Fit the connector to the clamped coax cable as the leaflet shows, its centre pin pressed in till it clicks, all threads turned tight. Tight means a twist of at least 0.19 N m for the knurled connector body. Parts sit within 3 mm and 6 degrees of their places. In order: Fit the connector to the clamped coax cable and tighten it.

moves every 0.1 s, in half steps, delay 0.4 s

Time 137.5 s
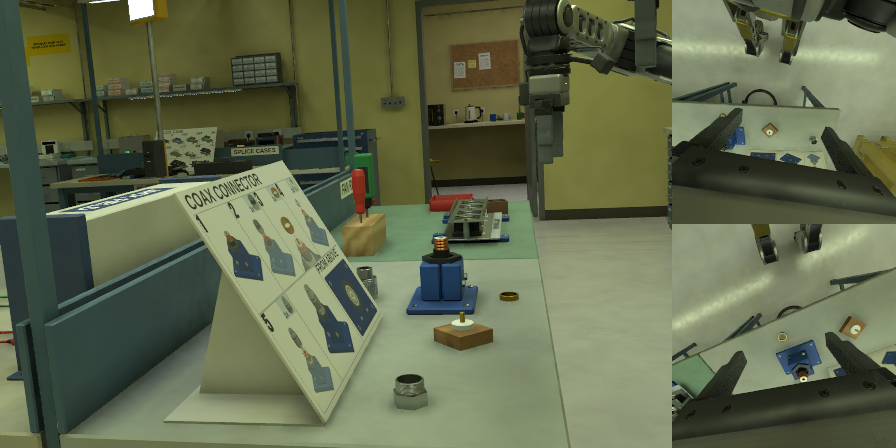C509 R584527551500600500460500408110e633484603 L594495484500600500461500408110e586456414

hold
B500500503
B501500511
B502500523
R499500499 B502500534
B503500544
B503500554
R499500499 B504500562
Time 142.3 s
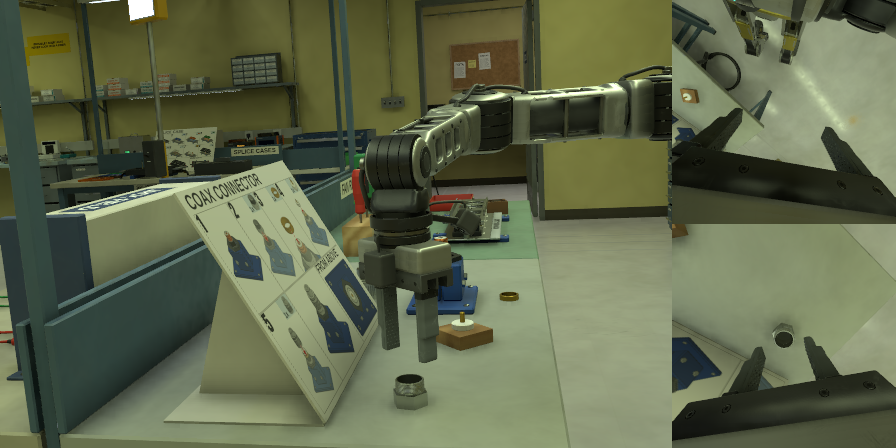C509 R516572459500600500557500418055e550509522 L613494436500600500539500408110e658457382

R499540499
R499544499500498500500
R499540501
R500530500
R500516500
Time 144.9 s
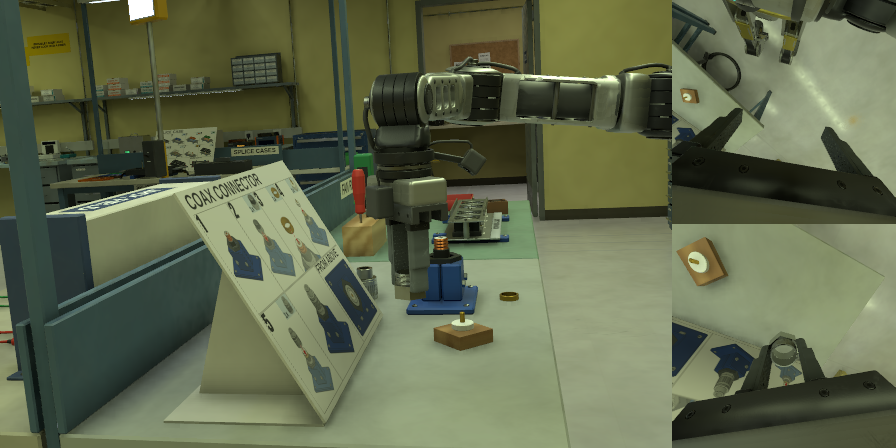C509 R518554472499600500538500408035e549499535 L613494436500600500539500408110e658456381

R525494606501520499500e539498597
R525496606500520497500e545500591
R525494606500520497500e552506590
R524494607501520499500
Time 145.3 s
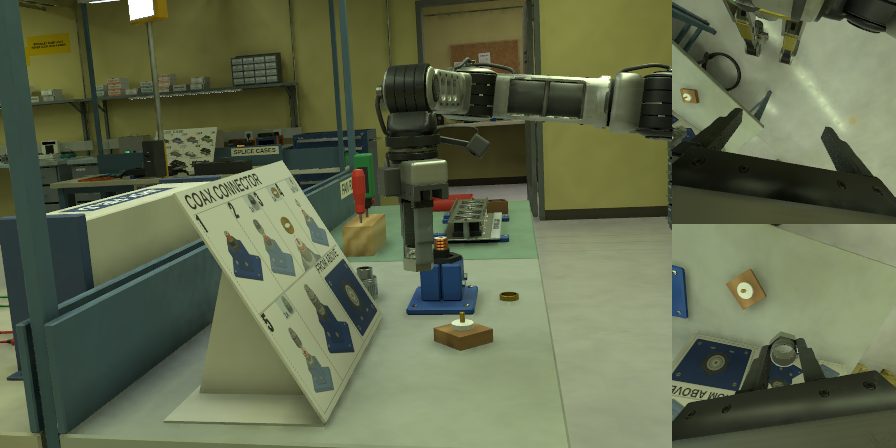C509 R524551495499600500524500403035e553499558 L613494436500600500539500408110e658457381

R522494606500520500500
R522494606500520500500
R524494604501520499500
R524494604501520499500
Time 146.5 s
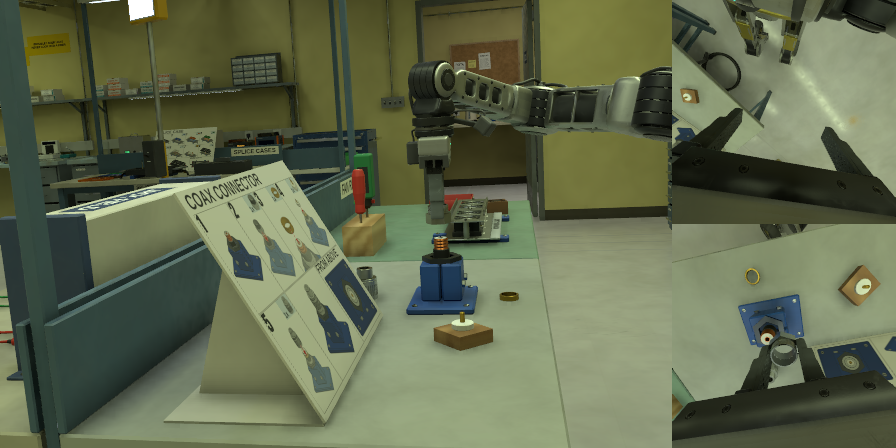C509 R539548561500600500481500402035e592508604 L613494436500600500539500408110e658457381

R500506500
hold
hold
hold
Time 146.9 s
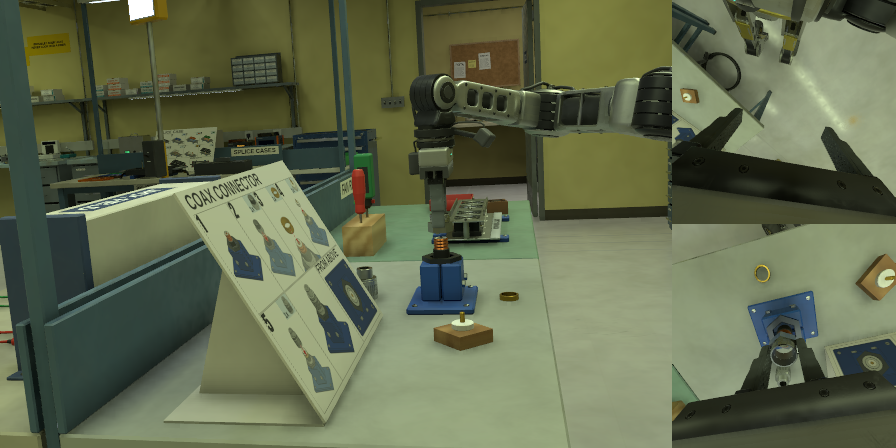C509 R540553566500600501478501402035e598510607 L613494436500600500539500408110e658457381

R500504497499500501500
R500506497
R501508499
R500508500
R500506500
R500506500
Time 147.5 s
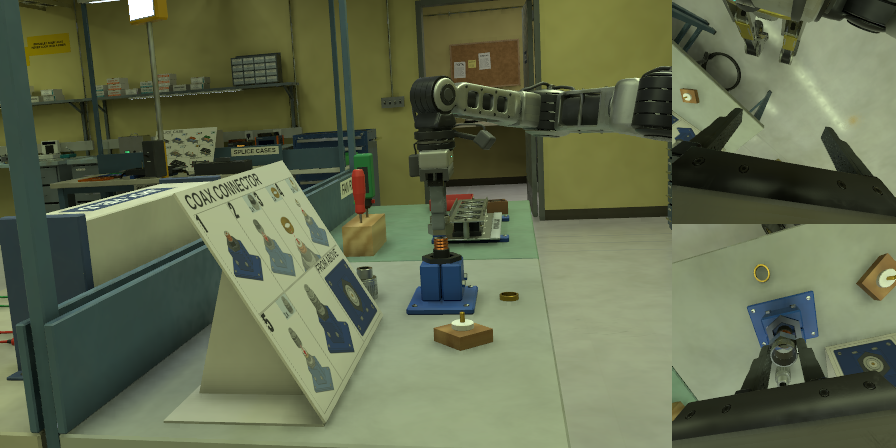C509 R540554566500600500478500402035e598510607 L613494436500600500539500408110e658457382

R500510500
R500512500
R500510500
R500510500
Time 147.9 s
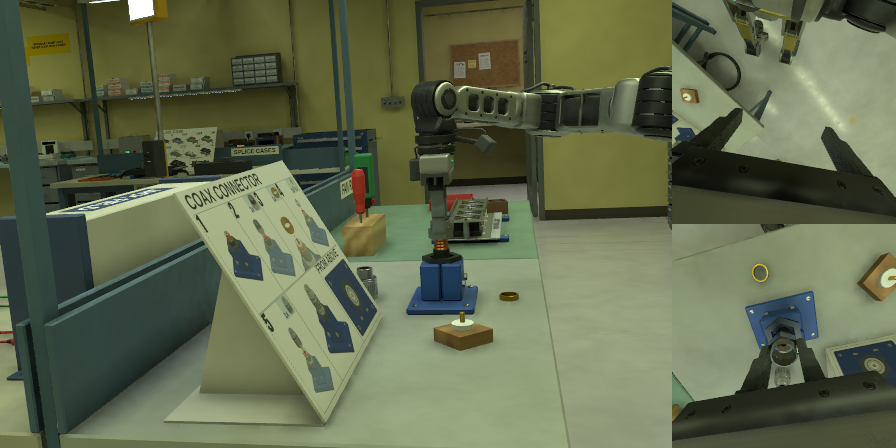C509 R540555566500600500478500402035e599510607 L613494436500600500539500408110e658457382

R500510500
R500510500
R500510500
R500512500
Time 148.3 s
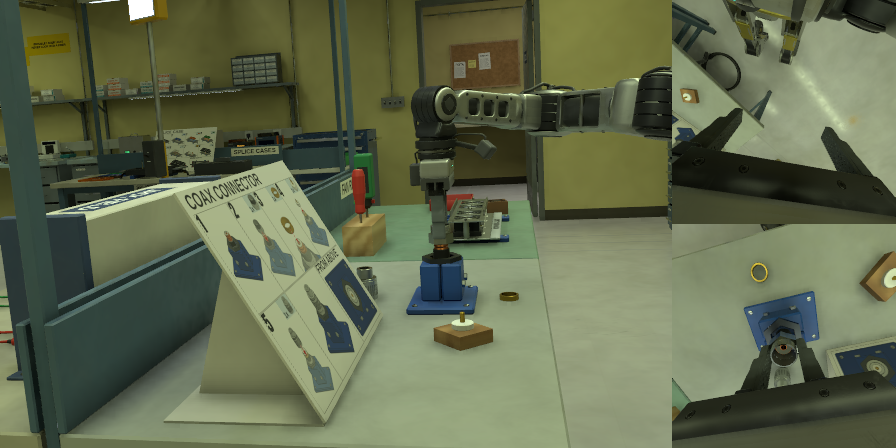C509 R540557566500600500478500402035e599510607 L613494436500600500539500408110e658457382

R500512500
R500512500
R500510500
R500508500
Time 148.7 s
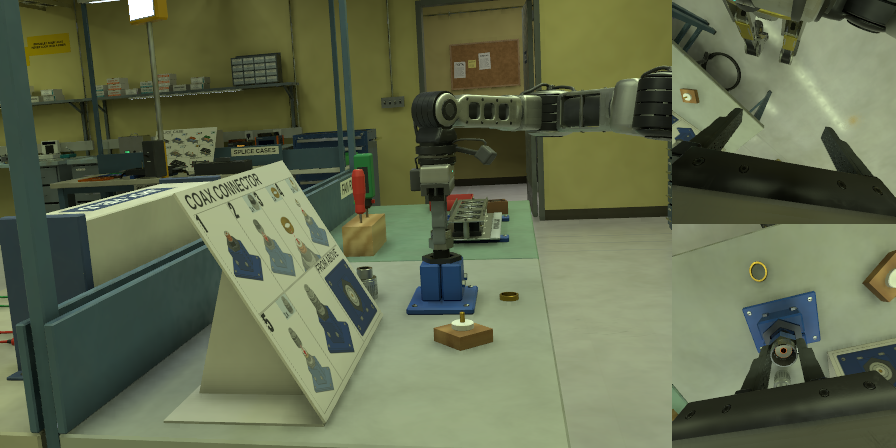C509 R540560566500600500478500402035e599510607 L613494436500600500539500408110e658457382

R500508500
R500508500
R500510500
R500508500
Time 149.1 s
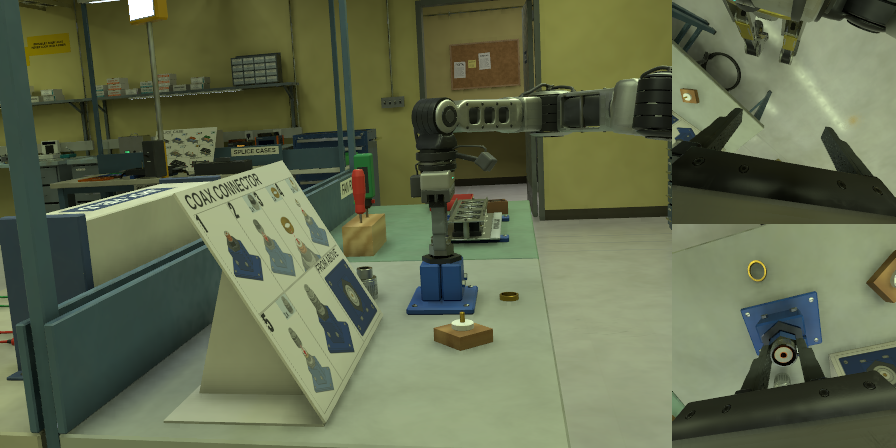C509 R540562566500600500478500402035e599510607 L613494436500600500539500408110e658457382

R500506500
hold
hold
R500502500500500500514
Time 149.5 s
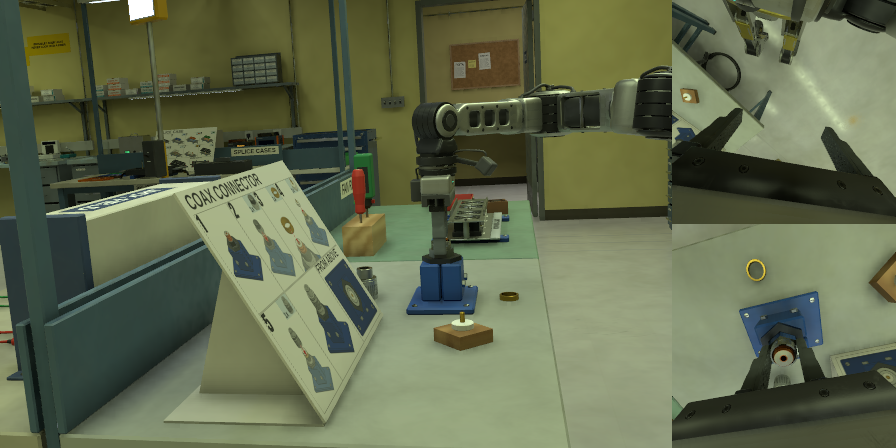C509 R540564566500600500478500402035e599510607 L613494436500600500539500408110e658457382

hold
hold
hold
R500496500
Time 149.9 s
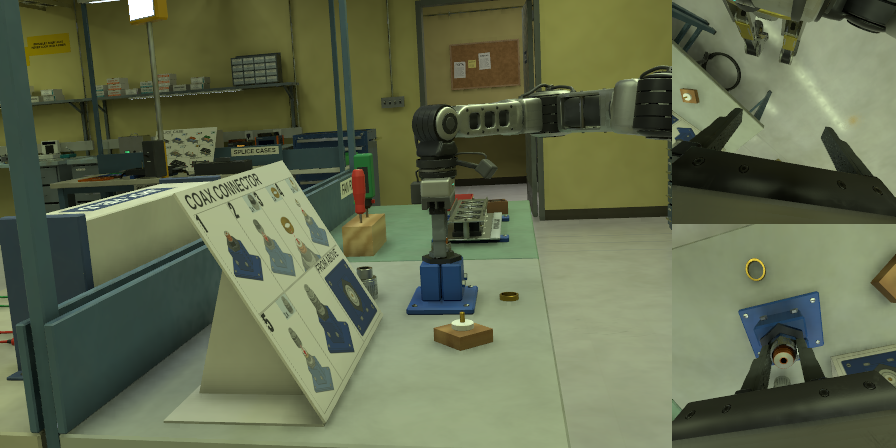C509 R540565566500600500478500402035e599510607 L613494436500600500539500408110e658457382

R500484500
R503470500500498500500
R511456500500496500500
R520450500500496500503e511508503
R535466498500496500500e523514505
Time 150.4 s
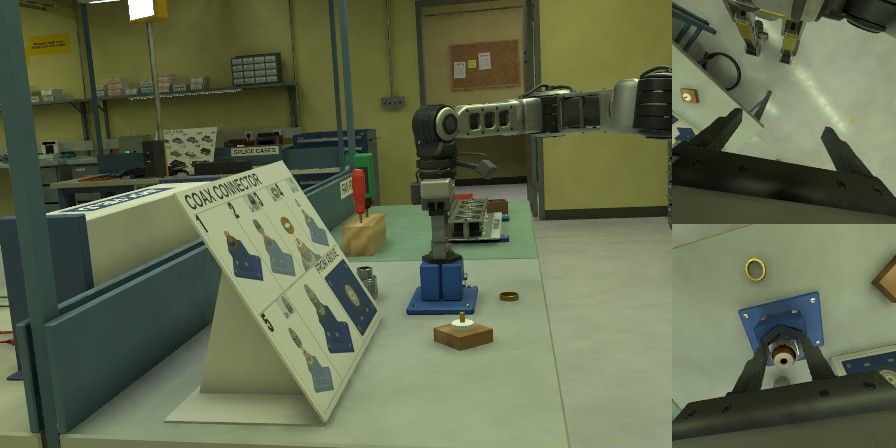C509 R540565566500600500478500402049e599510607 L613494436500600500539500408110e658457382

R552494498500496500500
R568526499500494500500
R576548499501494499500
R578556498501494499500
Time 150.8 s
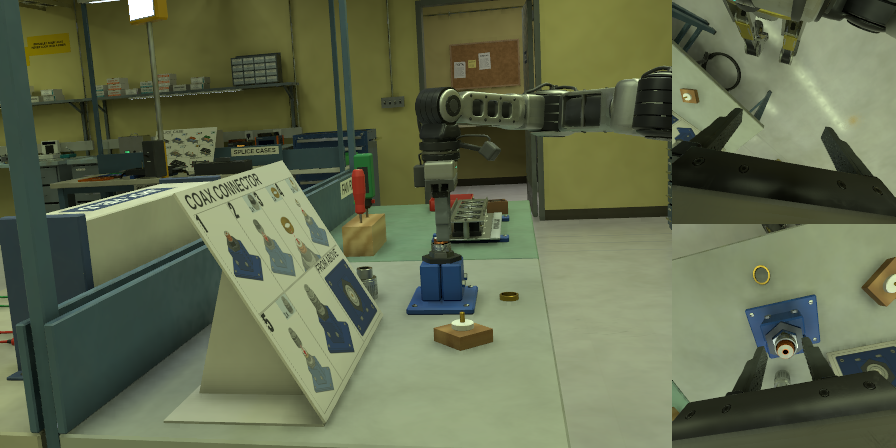C509 R542557566500600500480500402049e601511607 L613495436500600500539500408110e658457382

R572558498500494500500e572518506
R554558499499494499500
R533556498
R514548500
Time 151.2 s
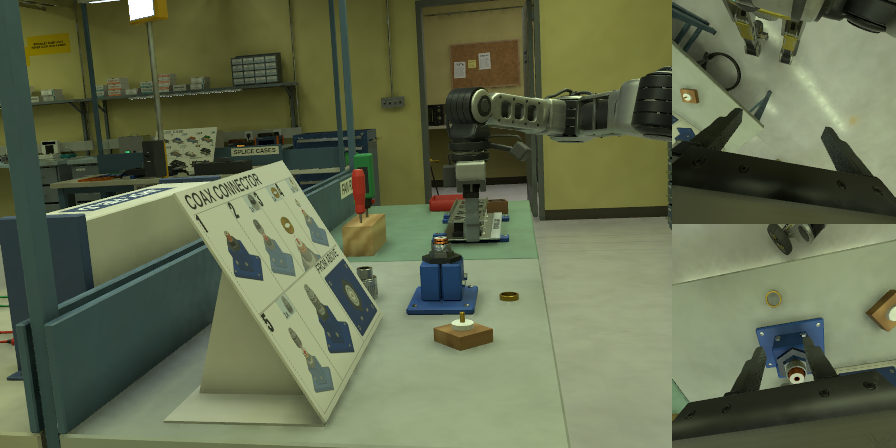C509 R556560565500600500484500401052e612514610 L613494436500600500539500408110e658456381

R503536500
R500520500
R500506500
hold
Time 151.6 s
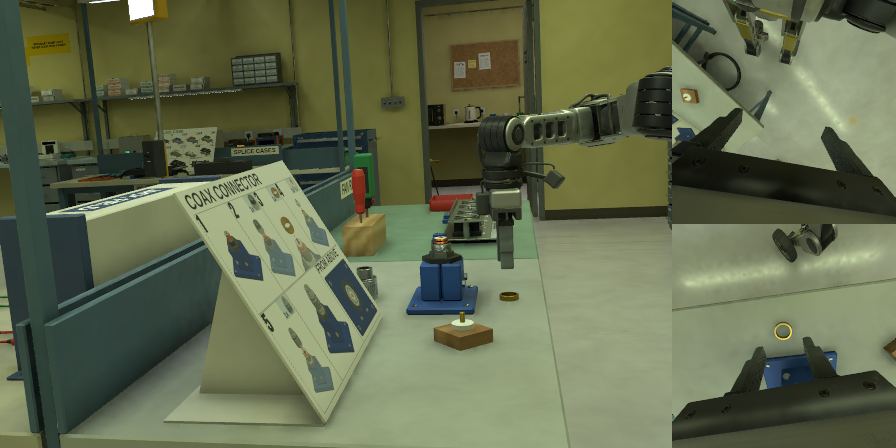C509 R567573565500600500488500401052e623516611 L613494436500600500539500408110e658457381

hold
R500508500
R499518501
R499528501
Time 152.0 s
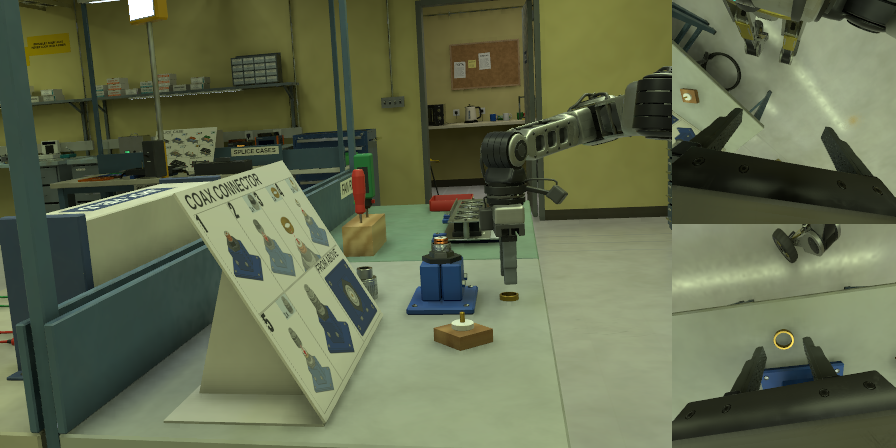C509 R568578565500600500488500401052e623515611 L613494436500600500539500408110e658457382

R500532500e493504499
R500528500
R499520499
R500512500
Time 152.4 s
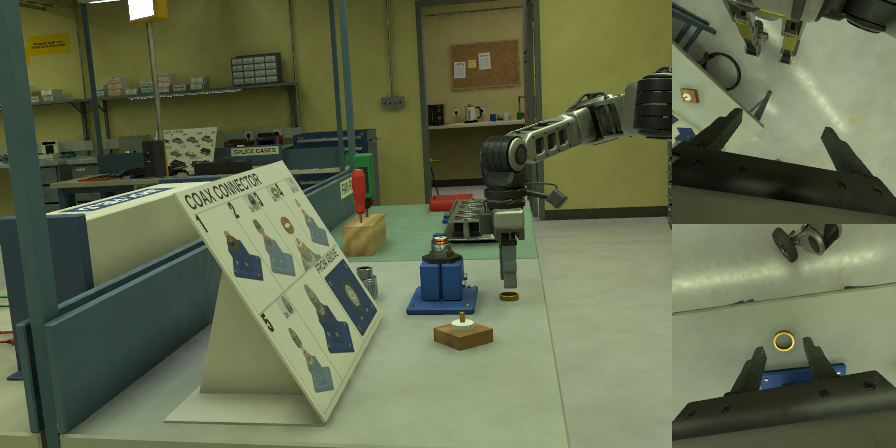C509 R568580565500600500488500401052e623515611 L613494436500600500539500408110e658457382

hold
hold
R500498500500500500467
hold
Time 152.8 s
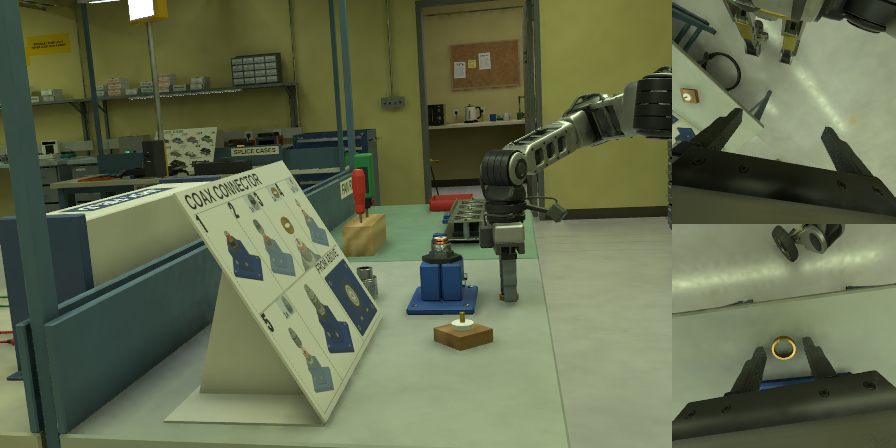C509 R568586565500600500488500401052e621515611 L613494436500600500539500408110e658457382

R500500500
hold
hold
hold
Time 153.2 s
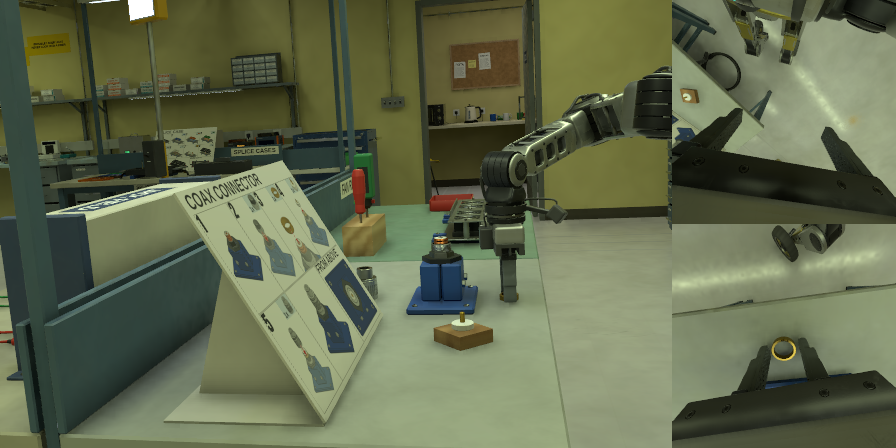C509 R568586565500600500488500401031e621515611 L613494436500600500539500408110e658457382

R500486500500496500500
R500470500500492497500
R503448500500486494500
R503430500500480494500
R499414499500476492500e487506499
R492408500500474489500e470506499
